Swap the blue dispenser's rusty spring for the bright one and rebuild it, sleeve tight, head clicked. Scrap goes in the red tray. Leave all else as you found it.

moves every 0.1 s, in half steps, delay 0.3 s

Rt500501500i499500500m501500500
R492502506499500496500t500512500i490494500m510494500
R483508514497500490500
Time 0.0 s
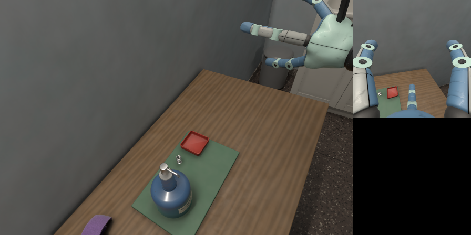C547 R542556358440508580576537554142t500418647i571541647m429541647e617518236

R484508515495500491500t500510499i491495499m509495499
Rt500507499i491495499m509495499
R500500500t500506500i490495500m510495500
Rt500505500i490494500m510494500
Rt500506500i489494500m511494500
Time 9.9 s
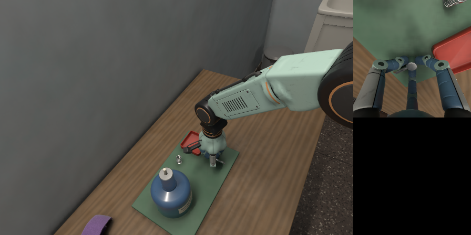C547 R512669356500600500506500600018t500482646i514509646m486509646e558550307

Rt500499500m496502500
hold
hold
R500478500500508500500t500499500
R500456500500516500500t500496500i503502500m497502500
R499430498500524500500
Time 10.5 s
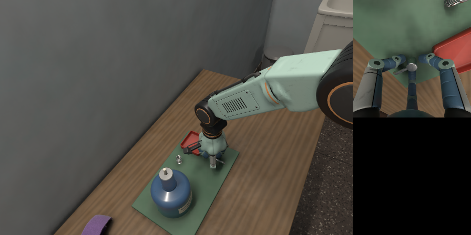C547 R513669356500600500506500600031t500477646i520512646m480512646e558551307

R496414495500530500500t500496500i504502500m496502500
R491406492500536500500
R487414487500536500500t500497500i503502500m497502500
R481420482500536500500
R478428476499536498500t500497500i503502500m497502500
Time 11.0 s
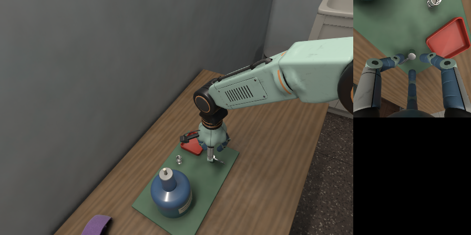C547 R512655355500600501523499597038t500473646i523514646m477514646e562544303

R473434473497536500500m498501500
R469442471498536501500t500497500i502501500m498501500
R464450465500536500500
R460454460500536500500t500498500i502501500m498501500
R457460455500536500500
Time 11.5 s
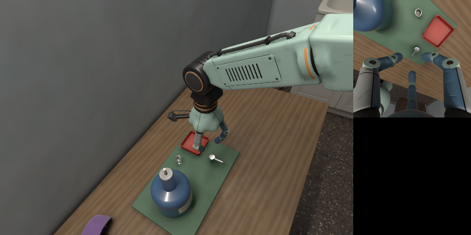C547 R507634350500600500555500584047t500469646i527516646m473516646e566537296

R452468454500536500500t500499500
R447474447498536501500
R445480444497536500500
R444484443500536500500
R443490445500534500500
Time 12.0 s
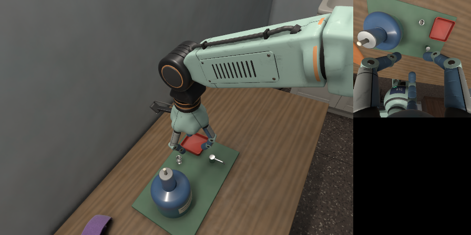C547 R495622339500600501580499560052t500466646i529517646m471517646e564536291

R452494454498526501500
R464498465498518501500
R482500481500510500500
hold
R500500500
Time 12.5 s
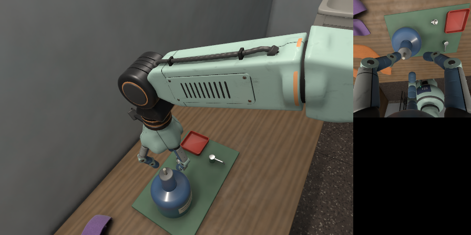C547 R481618325501600500595499533052t500466646i530517646m471517647e557540287

hold
R500502500
R500518500
R498538501t500501500i499499500m501499500
R498554501
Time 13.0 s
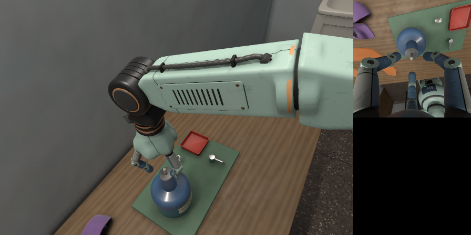C547 R478618322501600500596499528052t500466646i530517646m471517647e556541286

R500558500
R502550499
R500534500
R500518500m499501500
hold
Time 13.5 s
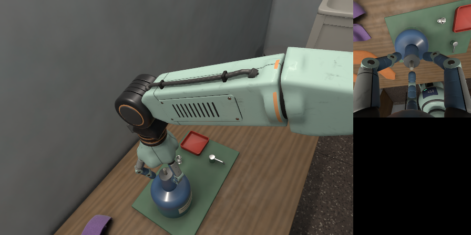C547 R478629322501600500596499528050t500467646i529516646m471516646e554543287

Ri500501500
Rt500505500i496498500m504498500
hold
Rt500505500
Rt500505500i496498500m504498500
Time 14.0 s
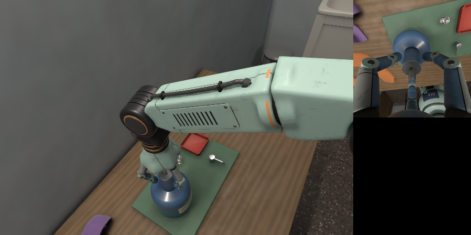C547 R478633322501600500596499528050t500467646i528517646m471517646e553544287

Rt500504500i496498500m504498500
Rt500505500i496498500m504497500
Rt500499500i496497500m504497500
R501500502i496497500m499500500
Rt500508497i493496497m508495497
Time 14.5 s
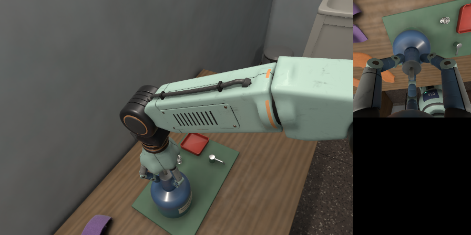C547 R478633322501600500596499528037t500474647i522513646m476514647e553544287

Rt500522491i478488488m524487487
Rt500527487i472484482m531483481
hold
Rt500526487i472483481m531482480
Rt500529485i469481477m534480476
Rt500531482i466479473m537478472
Rt500533481i465478471m538478470
hold
R500498500500494500500
R500498500500470500500
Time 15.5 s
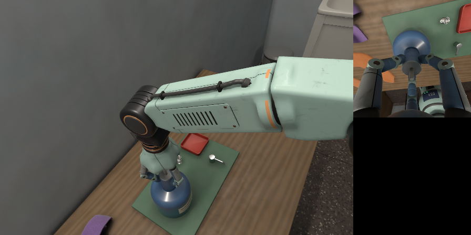C547 R478634322501600500596499528031t500476646i519512646m478512646e553544287

R500498500500440500500
R502498499500414500500
R502498499500400500500
R503498500500394500500
R503498500500394500500
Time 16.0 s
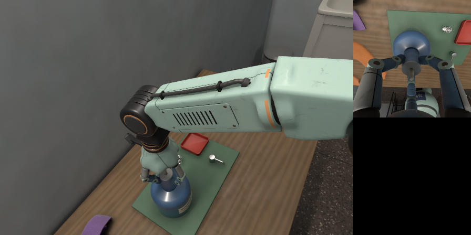C547 R478634322500600500583500556031t500476646i517513645m477511646e553544287

R503498500502396499500
R503498500502394499500
R503498503500394500500
R503498503500394500500
R503498503502394499500
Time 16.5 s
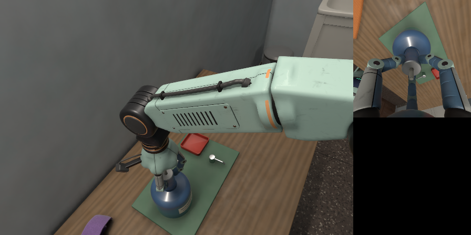C547 R478633322500600500500500600031t500476646i519511645m479512646e553544287

R503498503502396499500
R503498503500394500500
R503498503500396500500
R501498504502396499500
R501498504502394499500
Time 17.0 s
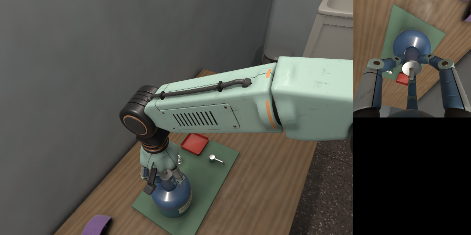C547 R478633322500600500416500554031t500476646i519511645m479513646e553544287

R501498504500394500500
R501498504500396500500
R500498503501396502500
R500498503501394502500
R500498503500394500500
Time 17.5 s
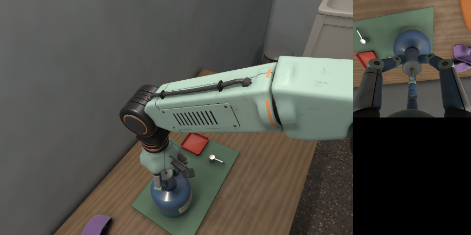C547 R478633322501600500408501460031t500477646i520511646m479513646e553544287

R498498504500396500500
R498498504500394500500m537476471
R500498503501394502500
R498498501501396502500
R498498501500396500500
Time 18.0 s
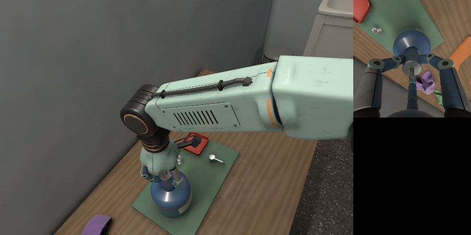C547 R478633322501600500483500401031t500477646i520512646m479513646e553544287

R498498501500408500500
R498498501500424500500t500525487i471482480m530480480
R498498501500456500500t500509496i489493495m511493495
Rt500499500i501500500m499500500
Rt500497500i502501500m498501500
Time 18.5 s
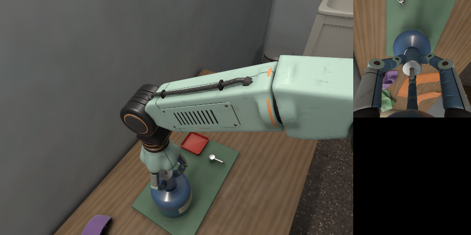C547 R478633322501600500568500427031t500477646i519512646m479513646e553544287

Rt500495500i504502500m497502500
Rt500494500i505502500m496502500
Rt500496500i506502500
Ri503501500m498500500
R500500500500504500500
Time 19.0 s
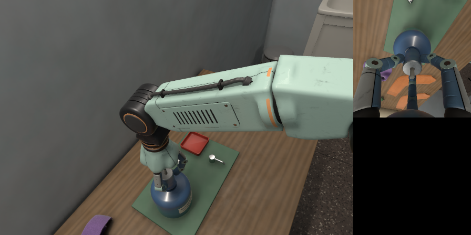C547 R478633322501600500577500436039t500472646i523514646m476515646e553544287

R500500500500530500500
R500500500500560500500
R500500500500582500500
R500500500500596500500
R500500500500604500500
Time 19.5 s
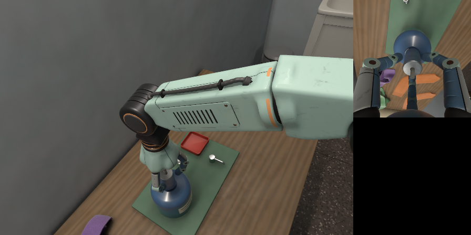C547 R478633322501600500565500424046t500469646i527515646m473516647e553544287

R500500500500604500500
R500500500500602500500
R500500500500602500500
R500500500500604500500
R500500500500602500500
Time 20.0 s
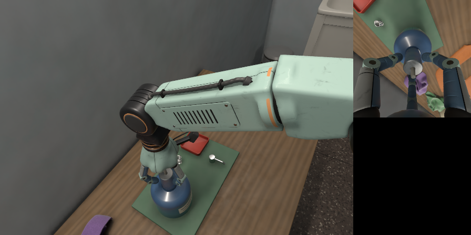C547 R478633322500600500480500402046t500469646i527515646m473516647e553544287

R500500500500606500500
R500500500500604500500
R500500500500602500500
R500500500500602500500
R500500500500604500500
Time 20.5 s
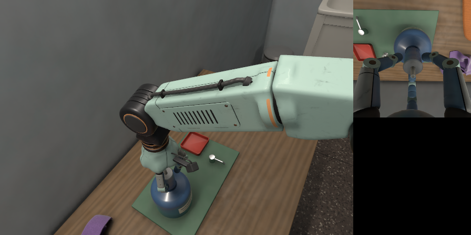C547 R478633322501600500407501463046t500469646i527515646m473516647e553544287

R500500500500604500500
R500500500501604502500
R500500500501604502500
R500500500498602501500
R500500500498602501500
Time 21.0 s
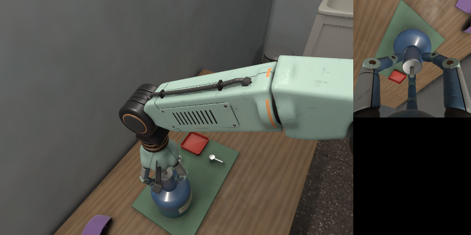C547 R478633322501600500417501556046t500469646i527515646m473516647e553544287

R500500500500590500500
R500500500500572500500
R500500500500542500500
R500500500500516500500
hold
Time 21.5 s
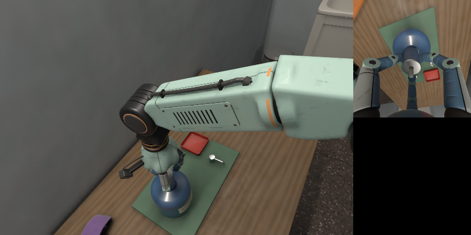C547 R478633322501600500492500600046t500469646i527515646m473516647e553544287

Rt500504500i497498500m504498500
hold
Rt500504500i497498500m504498500
Rt500499500i496498500m504498500
Rm504498500
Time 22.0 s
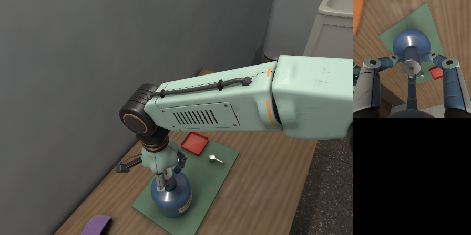C547 R478633322501600500505500600042t500471646i526515646m474515647e553544287

Ri497498500m501499500
Ri500501500
Rt500510497i488493495m513493494
Rt500517494i480489490m521488489
Rt500517493i479488489m522487488
Rt500519491i477486486m525485485
Rt500522490i473484483m529483482
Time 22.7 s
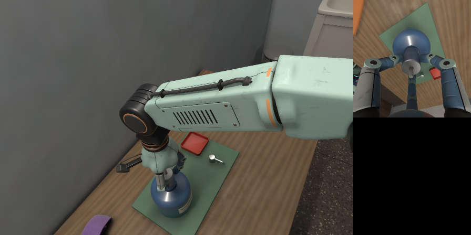C547 R478633322501600500504500600036t500472646i521512646m478512647e553544287

hold
hold
R500498500500470500500
R500498500500438500500
R502498499500416500500
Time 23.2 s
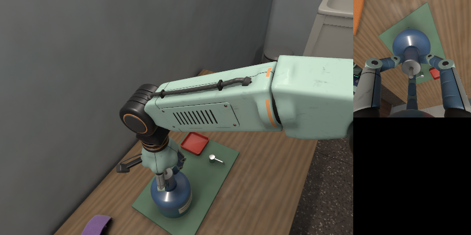C547 R478633322501600500504500600032t500474646i520512645m480512646e553544287

R502498499500402500500t500525488i470483480m531481479
R503498500500398500500t500528485i467481475m534479474
R503498500500398500500t500531483i464479472m537478471
R503498500500396500500t500530483
R501498502500398500500
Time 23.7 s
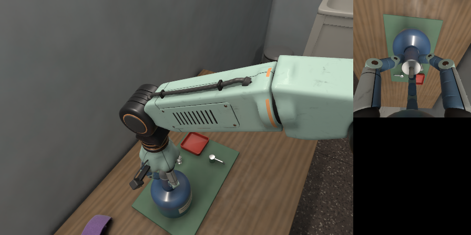C547 R478633322500600500440500580032t500474646i520511645m480512646e553544287

R501498502502398499500m536477471
R503498503502398499500
R503498503500396500500
R503498503500396500500
R503498503502398499500
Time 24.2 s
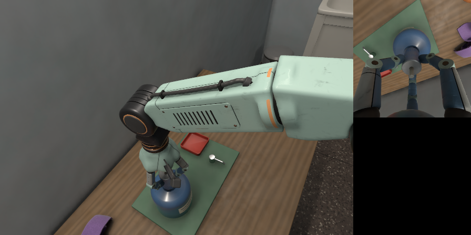C547 R478633322500600500400500495031t500475645i520511645m480512646e553544287

R503498503502396499500
R503498503502398499500t500529484i463480471
R501498504502398499500
R501498504500396500500
R501498504500396500500
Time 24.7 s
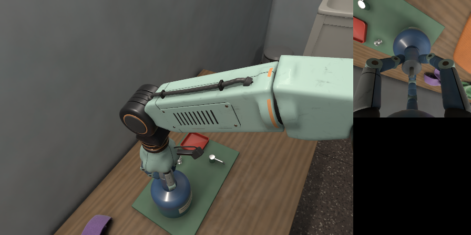C547 R478633322500600500448500414031t500475645i520512645m480512646e553543287

R501498504502396499500
R501498504502398499500
R498498504501408502500
R499498506501426502500t500522489i471483481m530482480
R498498504500458500500t500508497i489494495m511493495
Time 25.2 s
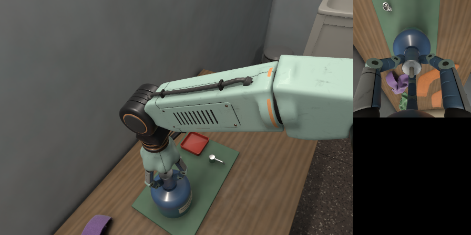C547 R478633322501600500541499409031t500475645i519512645m480512646e553544287

Rt500499500i501500500m499500500
R498498504501498502500t500497500i503501500m498501500
Rt500496500m498501500
hold
R500500500500506500500t500501500i501500500
